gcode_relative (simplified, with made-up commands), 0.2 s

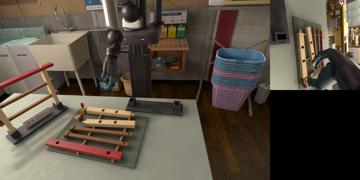R 482 -56 160, 10 -53 -84, 85 49 -21, 42, tips 15 18 124, 24 75 125, 6 75 125, -10 40 66, -21 39 60. Base. Camera 1150 269 590, -81 -22 -55, -21 98 -8

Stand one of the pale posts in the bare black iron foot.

G91 G1 X18.9 Y20.5 Z-16.3 A1.2 B-4.1 C-10.8 S41.9
